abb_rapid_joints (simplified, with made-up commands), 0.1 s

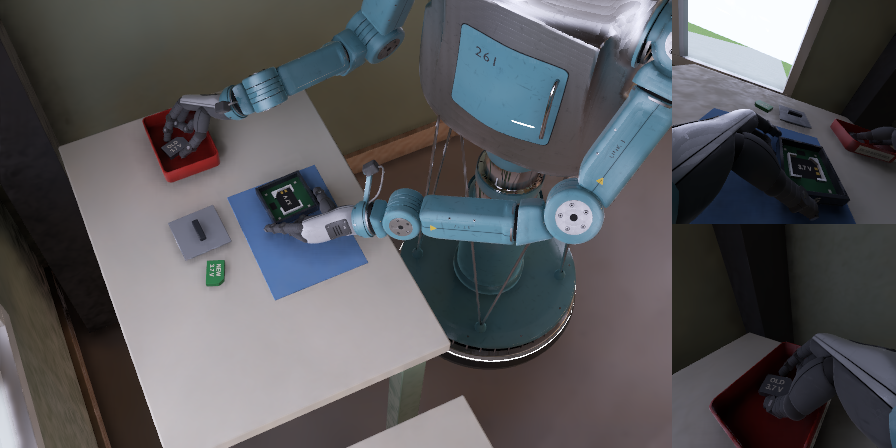R joints 0 14 16 108 -27 -66 112, 448 -517 17, 71 -16 -68, -22 -98 -1, 23, tips 16 20 124, 16 71 125, 6 44 68. L joints 47 -1 -78 67 25 -15 89, 444 -233 18, -20 -86 -47, -98 22 3, 72, tips 16 12 123, 16 -106 124, 6 -44 74. Torso joints 338. Base. Camera 1101 369 1340, -43 -33 -84, -58 81 -2
T_ROB_R: MoveAbsJ [-0.3,14.0,16.2,107.6,-26.7,-66.0,112.2], v10, fine, tool0;
T_ROB_R: g_MoveTo 23.1;
T_ROB_R: Set_thumb [15.7,19.6,124.0];
T_ROB_R: Set_index [15.8,71.2,125.2];
T_ROB_R: Set_middle [6.3,44.1,67.6];
T_ROB_L: MoveAbsJ [46.7,-1.2,-77.5,67.1,25.4,-14.9,89.0], v10, fine, tool0;
T_ROB_L: g_MoveTo 71.9;
T_ROB_L: Set_thumb [15.8,12.0,123.1];
T_ROB_L: Set_index [15.7,-106.0,123.6];
T_ROB_L: Set_middle [6.1,-43.8,73.9];
Set_torso [337.6];
Set_base [0.0,0.0,0.0];

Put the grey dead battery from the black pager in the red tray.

T_ROB_R: MoveAbsJ [-0.1,14.2,16.4,108.9,-26.1,-67.4,111.2], v60, fine, tool0;
T_ROB_R: g_MoveTo 23.3;
T_ROB_R: Set_thumb [15.6,19.4,124.0];
T_ROB_R: Set_index [15.7,71.0,125.2];
T_ROB_R: Set_middle [6.3,44.1,67.7];
T_ROB_L: MoveAbsJ [47.2,-0.3,-77.7,68.2,26.0,-15.2,89.1], v50, fine, tool0;
T_ROB_L: g_MoveTo 72.0;
T_ROB_L: Set_thumb [16.4,11.9,123.1];
T_ROB_L: Set_index [15.7,-106.2,123.9];
T_ROB_L: Set_middle [6.1,-43.9,74.0];
